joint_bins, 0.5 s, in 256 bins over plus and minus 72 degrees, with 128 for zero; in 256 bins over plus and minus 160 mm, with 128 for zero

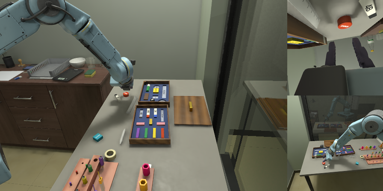R joints -1 61 -7 86 83 37 45, 737 49 56, 50 44 -74, -65 76 0, 36. Torso joints 506. Camera 241 -637 486, 56 66 -50, 74 -67 -6

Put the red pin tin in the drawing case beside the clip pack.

128 127 129 130 131 127 124 128 128
